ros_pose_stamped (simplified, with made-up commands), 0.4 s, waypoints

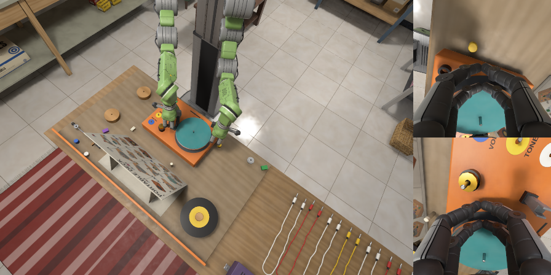R 500 196 111, 6 11 -99, -94 -32 -9, 0, tips 19 -8 146, 18 5 146, -18 6 145, -18 -6 146. L 421 410 107, 12 -6 -99, 93 36 9, 0, tips 18 5 146, 18 -8 146, -18 -6 143, -18 7 146. Base. Camera 876 588 1114, -39 -20 -90, -61 78 10
right_pose: {position: {x: 0.4999, y: 0.1959, z: 0.1105}, orientation: {x: -0.813, y: 0.579, z: 0.008, w: 0.064}}
right_gripper: {position: 0.0000}
right_thumb: {thumb_x: 0.0187, thumb_y: -0.0078, thumb_z: 0.1461}
right_index: {index_x: 0.0184, index_y: 0.0050, index_z: 0.1461}
right_middle: {middle_x: -0.0184, middle_y: 0.0064, middle_z: 0.1450}
right_ring: {ring_x: -0.0184, ring_y: -0.0060, ring_z: 0.1457}
left_pose: {position: {x: 0.4213, y: 0.4095, z: 0.1071}, orientation: {x: 0.565, y: 0.822, z: 0.008, w: 0.066}}
left_gripper: {position: 0.0000}
left_thumb: {thumb_x: 0.0184, thumb_y: 0.0048, thumb_z: 0.1462}
left_index: {index_x: 0.0184, index_y: -0.0081, index_z: 0.1459}
left_middle: {middle_x: -0.0184, middle_y: -0.0058, middle_z: 0.1434}
left_ring: {ring_x: -0.0184, ring_y: 0.0070, ring_z: 0.1455}
base: {forward: 0.0000, left: 0.0000, turn_left: 0.000}

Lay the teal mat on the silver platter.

right_pose: {position: {x: 0.5031, y: 0.1881, z: 0.1068}, orientation: {x: -0.813, y: 0.579, z: 0.008, w: 0.059}}
right_thumb: {thumb_x: 0.0187, thumb_y: -0.0054, thumb_z: 0.1452}
right_index: {index_x: 0.0184, index_y: 0.0020, index_z: 0.1451}
right_middle: {middle_x: -0.0184, middle_y: 0.0034, middle_z: 0.1440}
right_ring: {ring_x: -0.0184, ring_y: -0.0030, ring_z: 0.1447}
left_pose: {position: {x: 0.4189, y: 0.4172, z: 0.1045}, orientation: {x: 0.565, y: 0.822, z: 0.009, w: 0.064}}
left_thumb: {thumb_x: 0.0184, thumb_y: 0.0025, thumb_z: 0.1444}
left_index: {index_x: 0.0184, index_y: -0.0049, index_z: 0.1451}
left_middle: {middle_x: -0.0184, middle_y: -0.0054, middle_z: 0.1447}
left_ring: {ring_x: -0.0184, ring_y: 0.0033, ring_z: 0.1440}
base: {forward: 0.0000, left: 0.0001, turn_left: 0.000}
